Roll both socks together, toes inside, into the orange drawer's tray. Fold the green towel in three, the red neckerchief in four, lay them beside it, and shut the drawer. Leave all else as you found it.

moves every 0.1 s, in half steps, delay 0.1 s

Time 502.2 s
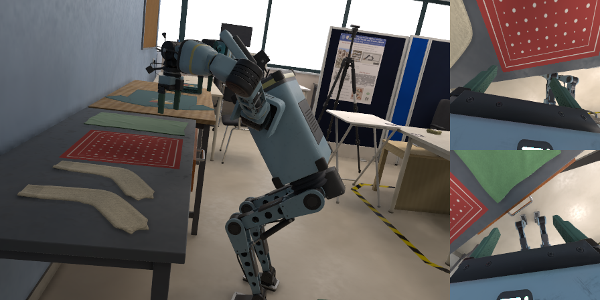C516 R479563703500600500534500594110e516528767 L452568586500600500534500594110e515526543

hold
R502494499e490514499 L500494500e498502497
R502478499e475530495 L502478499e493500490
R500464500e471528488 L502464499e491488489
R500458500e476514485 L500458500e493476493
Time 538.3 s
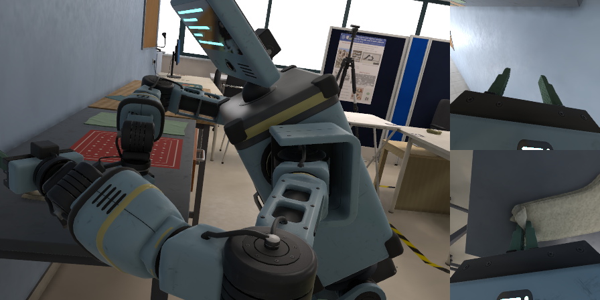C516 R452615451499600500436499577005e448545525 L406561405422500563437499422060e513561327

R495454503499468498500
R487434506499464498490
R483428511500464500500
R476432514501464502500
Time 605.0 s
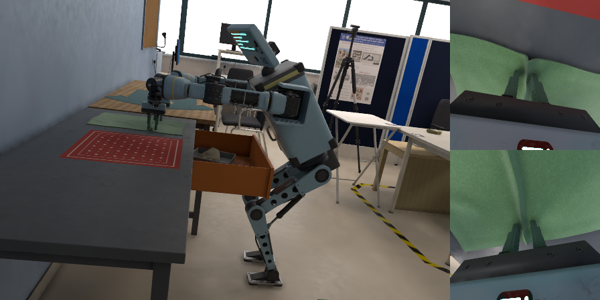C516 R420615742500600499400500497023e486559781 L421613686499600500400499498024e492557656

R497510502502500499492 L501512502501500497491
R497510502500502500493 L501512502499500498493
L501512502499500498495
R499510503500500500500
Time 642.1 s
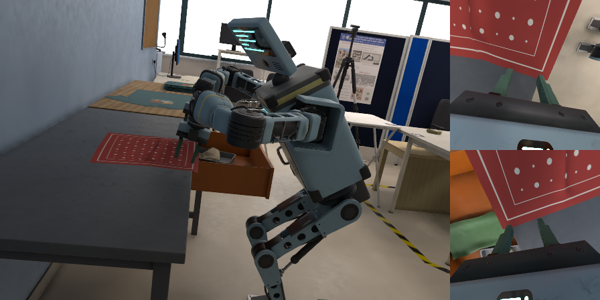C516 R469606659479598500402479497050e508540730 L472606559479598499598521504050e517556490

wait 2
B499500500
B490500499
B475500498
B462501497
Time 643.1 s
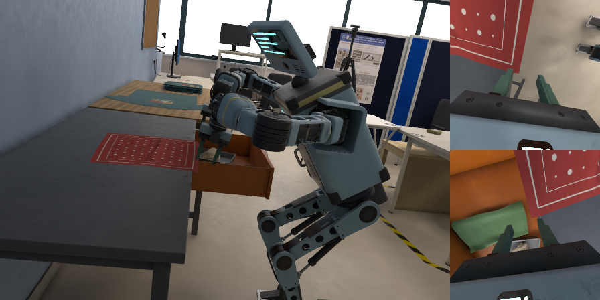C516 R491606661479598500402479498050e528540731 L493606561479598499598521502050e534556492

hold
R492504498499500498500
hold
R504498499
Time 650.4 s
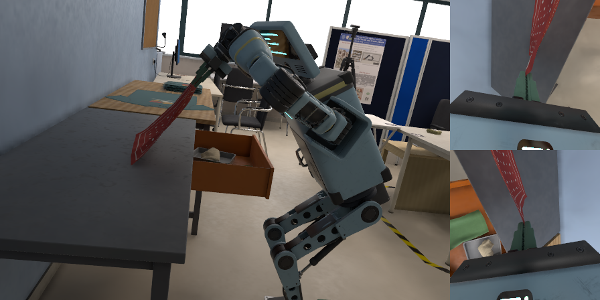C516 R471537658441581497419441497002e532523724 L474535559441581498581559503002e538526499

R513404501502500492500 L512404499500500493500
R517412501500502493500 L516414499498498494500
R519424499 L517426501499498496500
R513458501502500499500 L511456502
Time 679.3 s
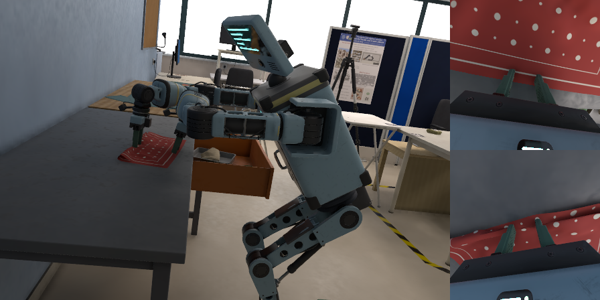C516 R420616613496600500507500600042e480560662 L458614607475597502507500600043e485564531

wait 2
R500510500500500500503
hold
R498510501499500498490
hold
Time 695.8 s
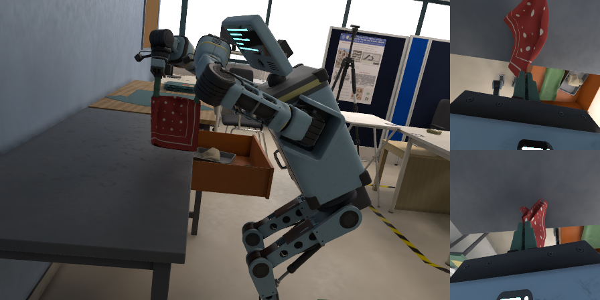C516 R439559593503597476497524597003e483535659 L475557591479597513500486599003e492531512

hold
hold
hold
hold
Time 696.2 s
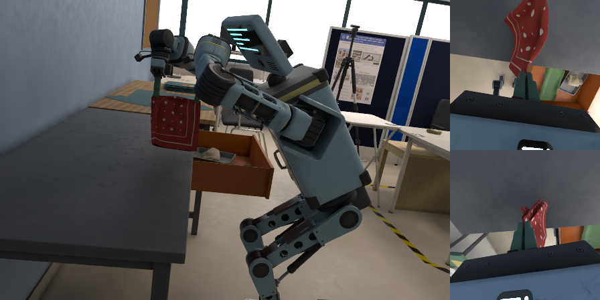C516 R439559593503597476497524597003e483535659 L475557591479597513500486599003e492531512

hold
hold
B498498500
B493493500
B488488500
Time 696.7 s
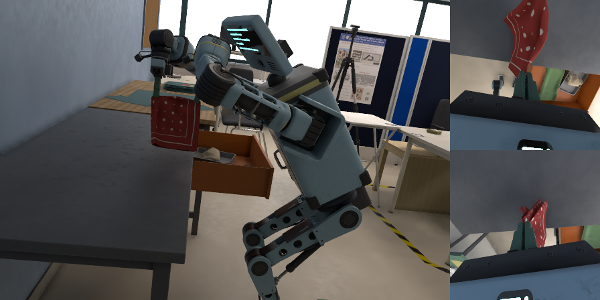C516 R439560593503597476497524597003e484535660 L475558592479597514500486599003e492531513

B483483500
B479478500
B476474500
B473471500
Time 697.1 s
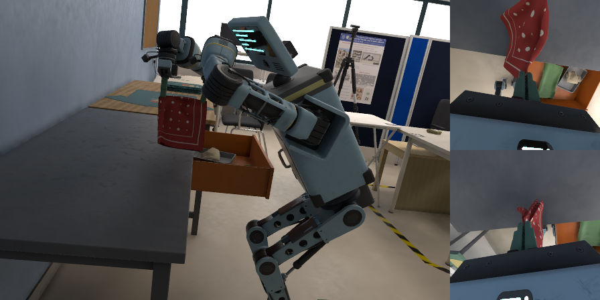C516 R445559600503597476497524597003e490535667 L482558599479597514500486599003e499531520

B469468500
B467466501
B465465501
B465464500
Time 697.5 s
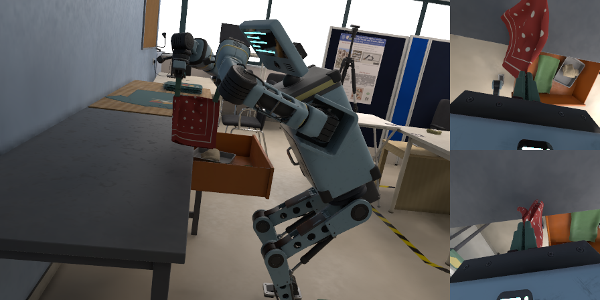C516 R458559615503597476497524597003e503535681 L495557613479597513500486599003e512531534

B466464500
B466465500
B468467500
B470468500
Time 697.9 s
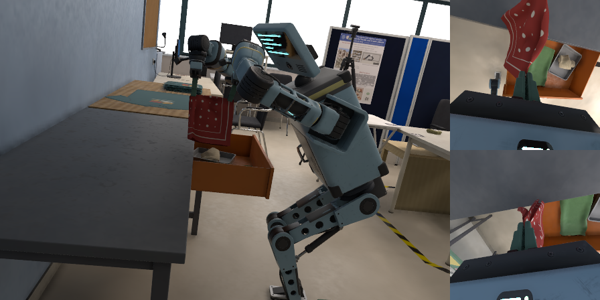C516 R473559631503597476497524597003e518535698 L510557630479597513499486599003e526531551

R499500498 B472471501
B475475500
B480479500
B484483500
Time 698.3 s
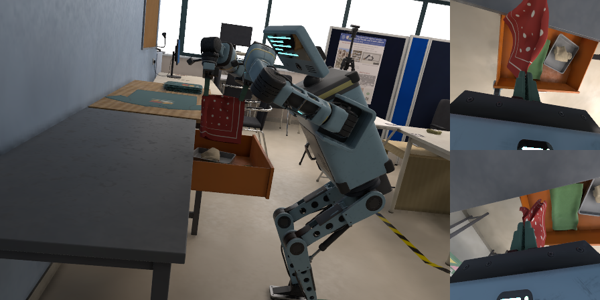C516 R485559645503597476497524597003e529535711 L522557643479597513499486599003e538531564

B489488500
B494493500
hold
hold
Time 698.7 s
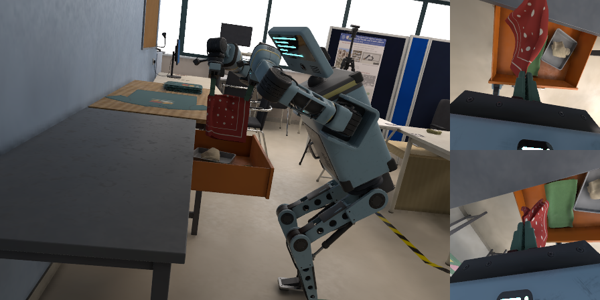C516 R490559650503597476497524597003e535535717 L527557649479597513499486599003e543531570

hold
hold
hold
hold
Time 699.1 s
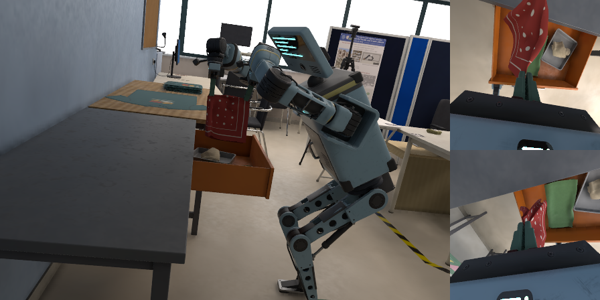C516 R490559650503597476497524597003e534535717 L527557649479597513499486599003e543531570

hold
hold
hold
hold
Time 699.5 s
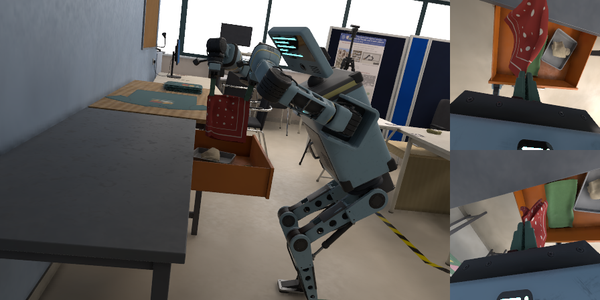C516 R490559650503597476497524597003e534535717 L527557649479597513499486599003e543531570

hold
hold
hold
hold
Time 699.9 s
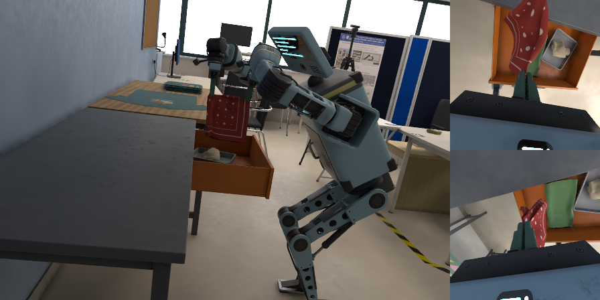C516 R490559650503597476497524597003e534535717 L527557649479597513499486599003e543531570

hold
hold
hold
hold
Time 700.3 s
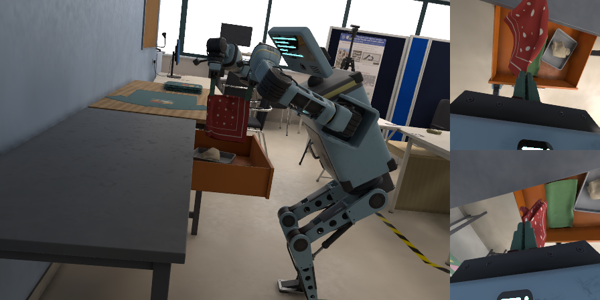C516 R490559650503597476497524597003e534535717 L527557649479597513499486599003e543531570

hold
hold
hold
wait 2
R503502455496500501500 L503502455502500499500
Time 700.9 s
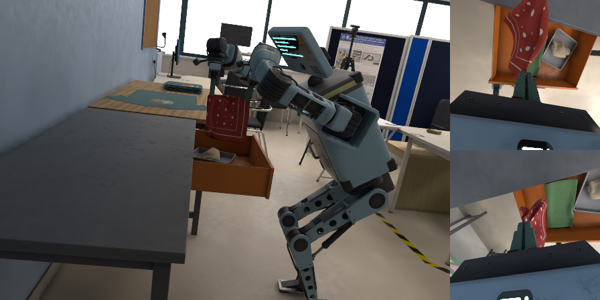C516 R490559650503597476497524597003e534535717 L527557649479597513499486599003e543531570

R508506411494500502500 L504506408503500498500
R511514387494500502500 L505512386505502497500
R508520393494502502500 L505520393
R507532403491502501500 L505532403502500496500e547534406
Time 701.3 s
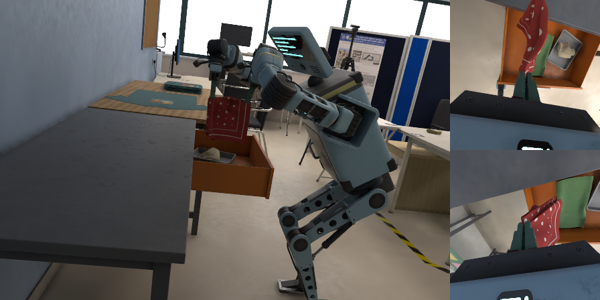C516 R491561634502596472497528596003e535536705 L528559633480597516500484599003e547536554

R508546411489500502500e509518438 L505544410e547538413
R505568432491500501500 L504566430499500498500
R501586458491500501500 L503584457496500498500
R498596482491500501500 L499594481492500498500
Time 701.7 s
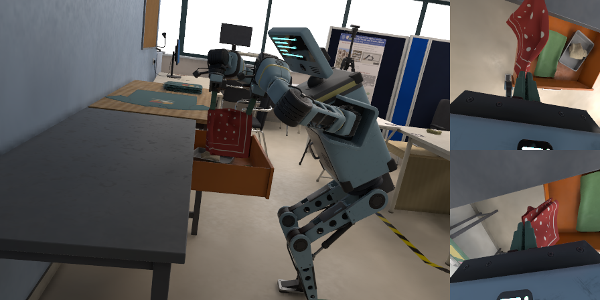C516 R493571615502594467497533594003e537541692 L529569614482597517500483598003e557545536

R497590499 L499590498490498499500
R498572526497500499500 L501574526488498501500
R497554553e486534572 L501556555488498501500
R495542575e486524584 L498542576488498501500
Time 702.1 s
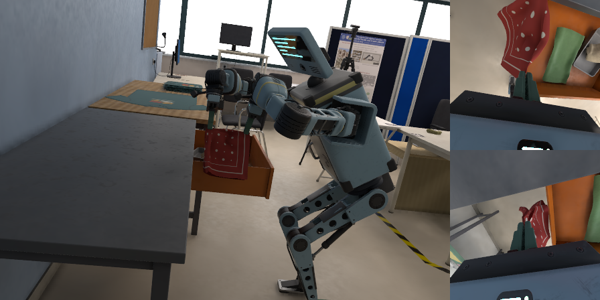C516 R492590615501593463497537593003e533553698 L529588613483598510499490599003e556554536

R495534583 L499532580490498499500
R496538580 L499536578489498498500
R496544573500500500500 L499544573488498501500e458506588
R497554567 L500554568488498501500e466512583
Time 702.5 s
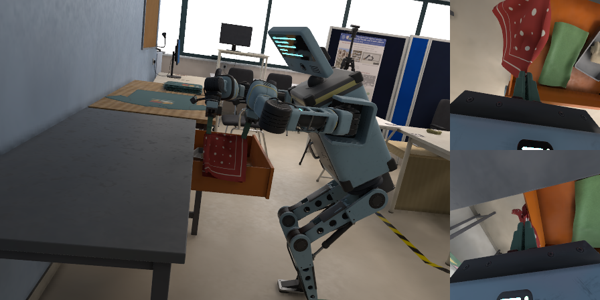C516 R492599632501593462497538593003e531559716 L528597630483599501497499600003e545556554

R498560562 L498560562490498499500e474520573
R496564555 L499564556492498498500
R495566554 L500564553491498501500
R497566553 L500564553490500499500
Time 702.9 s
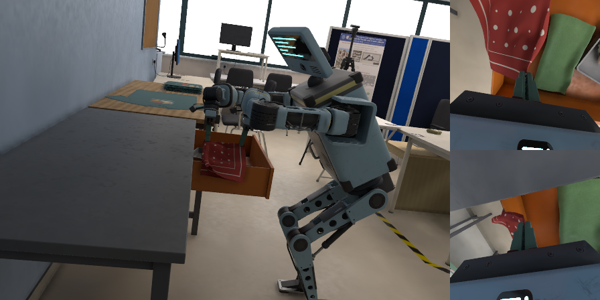C516 R491612645501593462497538593003e533567729 L528610644484598492495507600003e538560571

R497562550e514528539 L500562550490498499500
R497560550e514522539 L499560549488498501500
R496556548498500501500 L499556549488498501500
R496556548497500499500 L499554549488498501500
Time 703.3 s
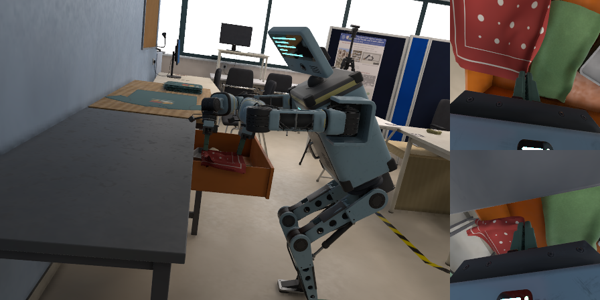C516 R491626656501593462497538593003e536574738 L527624655484597483494516599003e537566588

R497550545496500501500 L500550546488498501500
R498550544493502500500 L500550543487498499500
R499548542493502500500 L498546540488498501500
R497544538490500499500 L498544537488498501500
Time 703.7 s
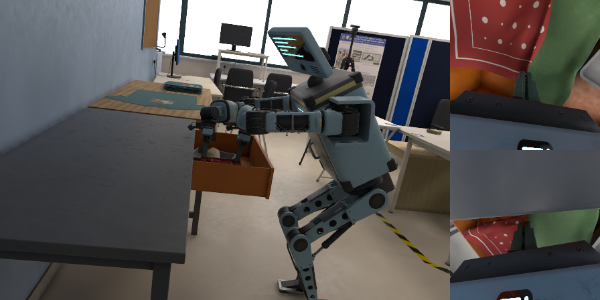C516 R491637667501591459497541591003e540581746 L527635665485595473492526596003e539572604

R498538533490500499500 L501538533488498501500e520512562
R499522520494500502500 L501522519493500500500
R499506506 L499506506
R499500498500500500500 L499500498500500500500
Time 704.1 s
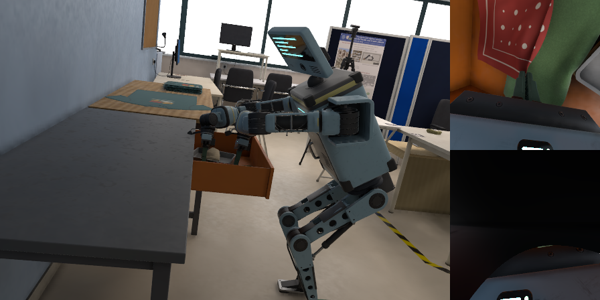C516 R490645673501588453497547588003e544586751 L527643672485593466491533594003e542575616

hold
hold
hold
L500500500
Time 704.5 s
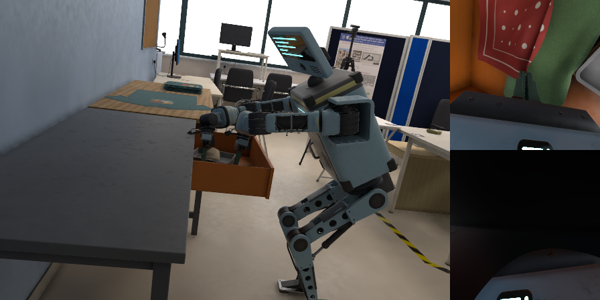C516 R490645673501588453497547588003e544586751 L527643671485593466491533594003e542575616

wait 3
R501514502 L501514502
R499528503500500500512 L501526504500500500512
R499522503 L499520503
hold
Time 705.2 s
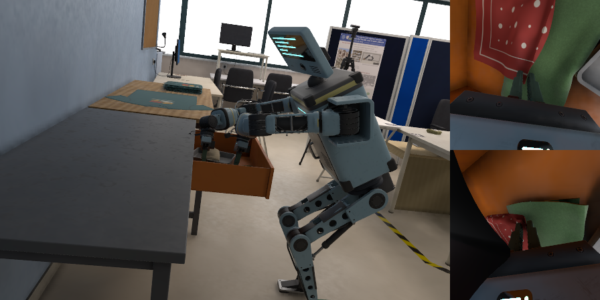C516 R490649674501588453497547588015e545587751 L527646672485593465491534594015e543577617

L500500500
R499496503 L501496502
R500480514 L500476507503500501500
R501460526e502474525 L499454510507502500500
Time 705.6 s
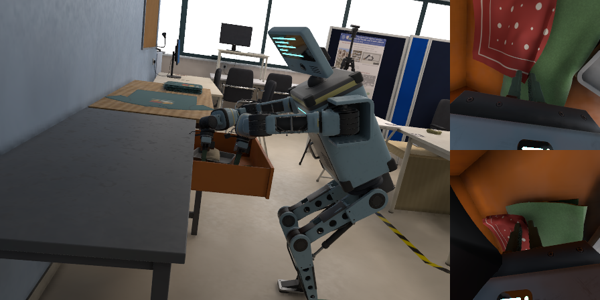C516 R490648674501588453497547588015e545587751 L527646672485593466491533594015e543577617

R498442530e503466529 L500438507510502501500
R500430529e502464528 L501432504512502499500
R507422522507500500500 L503428498513502491500
R513416515516500499500 L512426492515502483500
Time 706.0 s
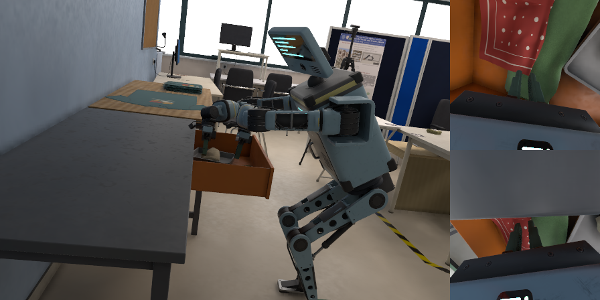C516 R490635681501589454498546589015e546581757 L527632674485595474493526596015e541571613

R519418511522498500500 L519432485516500477500
R526418509526498499500 L525442481515500473497e489486452
R534420518529500500500 L537462473516500470500
R539424529529500500500 L551478461515500473496
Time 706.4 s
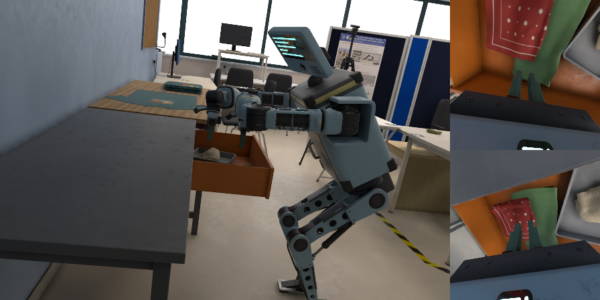C516 R495617683501595470497530595015e544570758 L532618670502599486497514599012e538567603

R542434544526500499500e507448517 L564490448514498478500
R545446552523500499500e515454526 L572496439510498483500
R545454559522500500500 L577500436509498484500
R544460562519500499500 L581502438507498486497
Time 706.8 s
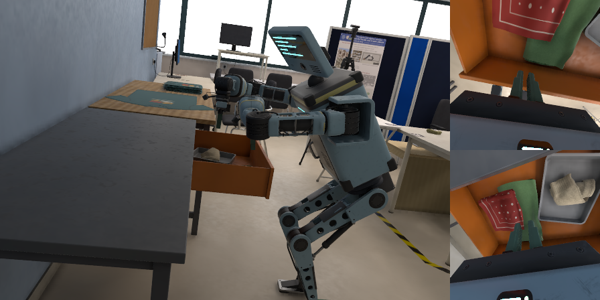C516 R504603693500599489497511599015e545559762 L546616659518598496498504600010e538572587

R545460564516500499500 L580500444506498487500
R545460566512500499500 L580504451506500487495
R541460564507500500500 L571524469502500489500
R536464558 L558546490501500490500
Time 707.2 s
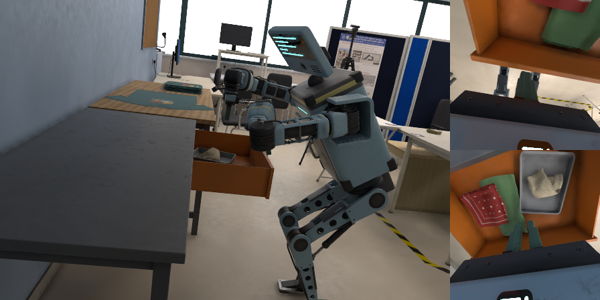C516 R514594708499600499497501600015e552553771 L564617647527596501497499600000e541578573

R526474543 L539562500500500493500
R516484528 L521564503499500496500
R509492513 L508540502
L503514501
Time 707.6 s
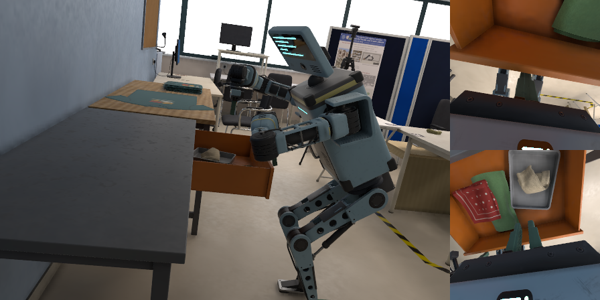C516 R519588716499600500497500600015e559552778 L571630647531595501497500600000e544587571

hold
hold
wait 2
R498500501
hold
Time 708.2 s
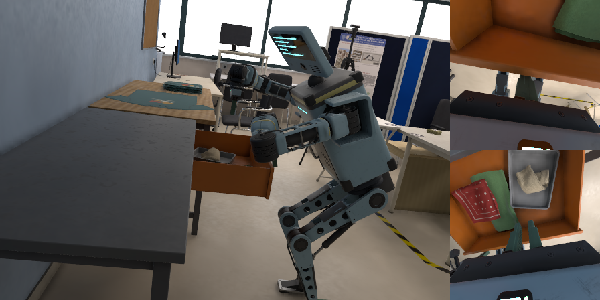C516 R519588716500600500497500600015e560552778 L571630647531595501497500600000e545588571

hold
hold
L470506498500500507500e493488497
Re501494502 L438512498499500517500e491480494
L421510497499498520500e493478493
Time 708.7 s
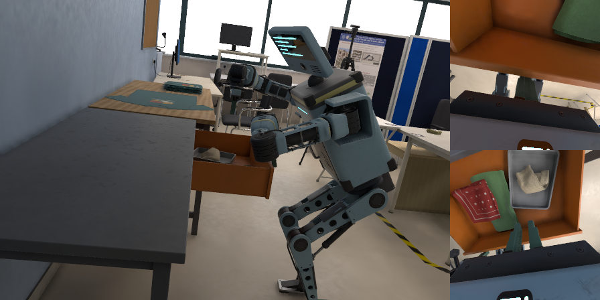C516 R519588716500600500497500600015e559552778 L569631647529596501497500600000e544587571

R498500501 L411508497499500520500
L407506498499500520500
L408502499499500520500
L408500499501500519500
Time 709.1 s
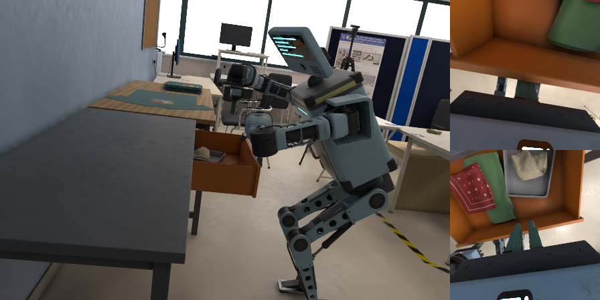C516 R519588716500600500497500600015e560551778 L551632646514599500497500600000e543582570

L410500498501500519500
L407500498501500519500e494478502
L410500498499500517500
L411500500499500517500
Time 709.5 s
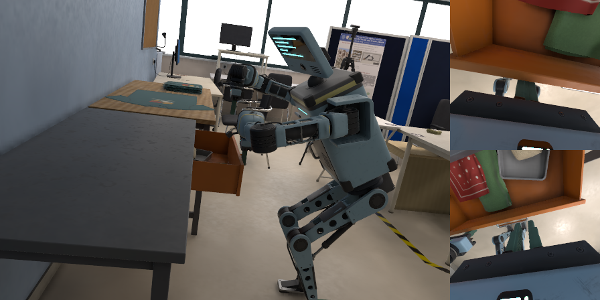C516 R519588716500600500497500600015e560551778 L531632645500600500497500600000e542578570

L412500499499500517500
L411500500499500517500
L411500500499500517500e492484517
L411500500500500514500
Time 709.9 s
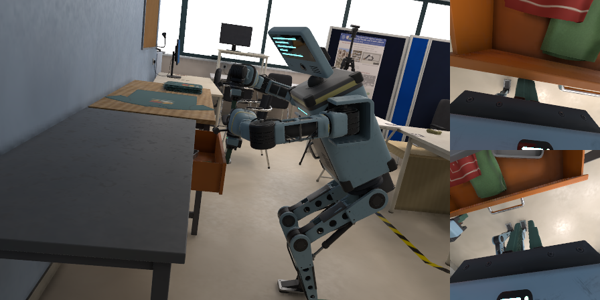C516 R519588716500600500497500600015e560551778 L512632645488599500497500600000e541576572

L411498497499500513500
L417500498501500512500
L420500499499500510500
L432500500500500507500
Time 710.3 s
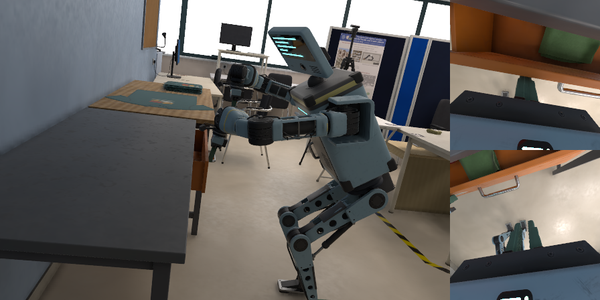C516 R519588716500600500497500600015e560551778 L493632644478598499497500600000e539574576

L448500498
L471500500501500504500
hold
hold
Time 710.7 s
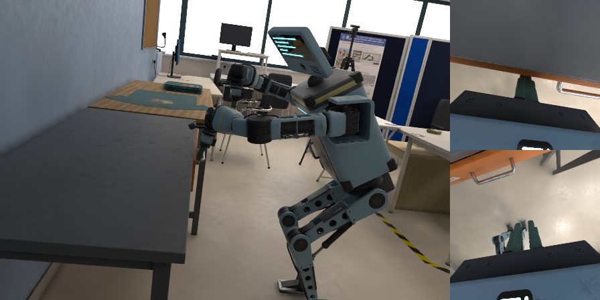C516 R519588716500600500497500600015e560551778 L481632644475597499497500600000e538574581

hold
hold
hold
hold
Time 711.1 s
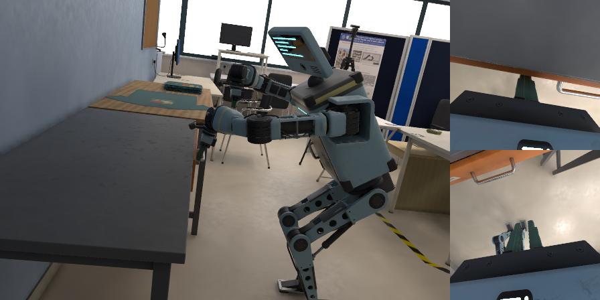C516 R519588716500600500497500600015e560551778 L481632644474597499497500600000e538574581

hold
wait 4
L497500499
L493500500
L487500499
